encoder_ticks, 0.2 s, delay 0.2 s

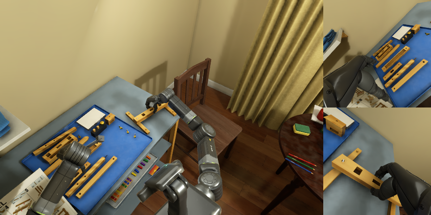R joints 82 52 -49 62 63 -70 5, 673 -466 48, -1 0 -100, 100 -3 -1, 30, tips 15 25 125, 23 70 125, 6 70 125, -10 43 56, -22 42 51. L joints 117 34 -67 102 74 -103 62, 529 124 255, 0 0 -100, -100 0 0, 96, tips 15 12 123, 21 -106 124, 4 -106 125, -13 -107 122, -28 -104 102. Torso joints 159. Base. Camera -45 275 1137, 45 -53 -72, -71 -70 7
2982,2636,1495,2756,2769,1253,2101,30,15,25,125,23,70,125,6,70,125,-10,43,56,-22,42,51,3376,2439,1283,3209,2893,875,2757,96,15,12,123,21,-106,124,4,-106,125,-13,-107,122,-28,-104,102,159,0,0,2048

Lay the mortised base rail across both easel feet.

2976,2633,1496,2748,2769,1262,2096,15,18,56,114,22,54,121,6,53,119,-11,42,56,-21,42,51,3376,2438,1282,3208,2892,875,2756,96,15,12,123,21,-106,124,4,-106,125,-13,-107,122,-28,-104,102,159,0,0,2048
